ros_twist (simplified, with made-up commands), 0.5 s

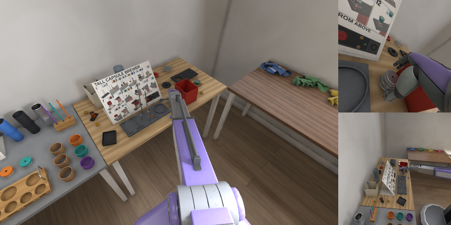R 751 -364 45, 22 -12 -97, 84 -48 25, 75, tips 15 3 122, 24 93 122, 6 93 123, -8 31 78, -18 32 71. Base. Camera 22 127 894, 55 -36 -75, -55 -84 0

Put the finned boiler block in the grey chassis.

twist: {linear: {x: -0.001, y: 0.001, z: -0.023}, angular: {x: 0.00, y: 0.00, z: 0.00}}
gripper: {position: 0.059}
thumb: {thumb_x: 0.000, thumb_y: 0.016, thumb_z: 0.000}
index: {index_x: 0.000, index_y: -0.028, index_z: 0.001}
middle: {middle_x: 0.000, middle_y: -0.014, middle_z: 0.000}
ring: {ring_x: 0.000, ring_y: 0.000, ring_z: 0.000}
little: {little_x: 0.000, little_y: 0.000, little_z: 0.000}
cmd_vel: {linear: {x: 0.000, y: 0.000}, angular: {z: 0.000}}
